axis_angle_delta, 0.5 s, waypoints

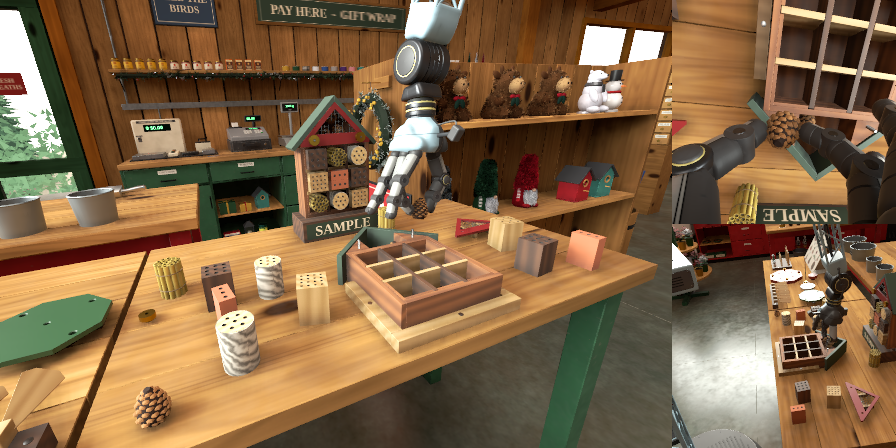R 636 -144 139, -9 11 -99, 33 94 8, 30, tips 0 -29 175, 30 95 176, 0 25 177, -30 102 174. Base. Camera 317 434 325, 66 -67 -33, -72 -69 -5

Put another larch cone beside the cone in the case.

position: 5.7 6.6 -1.6; rotation: 0.23 -0.23 0.94 32.2; gripper: 1.6; thumb: 0.0 1.0 -0.3; index: 0.0 0.0 0.0; middle: 0.0 -1.3 -0.4; ring: 0.0 0.6 -0.4
